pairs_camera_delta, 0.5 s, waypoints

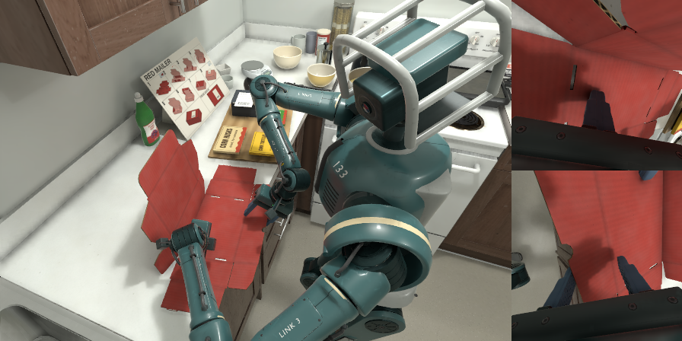R 5 145 965, -49 57 65, -85 -47 -23, 63. L -150 214 905, 3 28 96, 16 -95 27, 0. Base. Camera 788, -3 -73 -69

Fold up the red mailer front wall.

R: position x=-43 y=-45 z=-31 rotation rx=-7.1 ry=+0.3 rz=-5.2 grip=-27 | L: position x=+2 y=+7 z=+6 rotation rx=-0.7 ry=+0.5 rz=-0.2 grip=+1 | base forward=+0 left=+0 turn_left=+0.0
